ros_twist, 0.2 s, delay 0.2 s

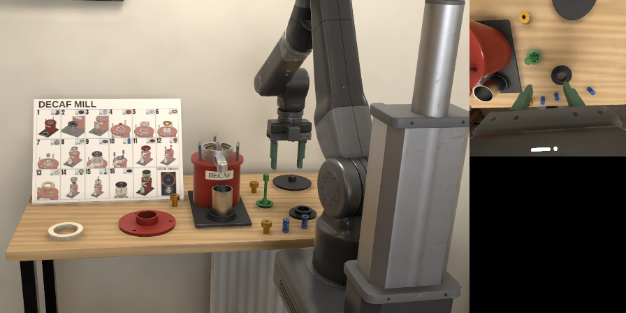R 502 13 143, 0 0 -100, 3 -100 0, 62. Base. Camera -926 435 652, 93 -18 -32, -18 -98 3

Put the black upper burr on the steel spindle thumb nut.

twist: {linear: {x: -0.035, y: -0.081, z: -0.178}, angular: {x: -0.01, y: -0.01, z: -0.05}}
gripper: {position: 0.062}
cmd_vel: {linear: {x: 0.000, y: 0.000}, angular: {z: 0.00}}
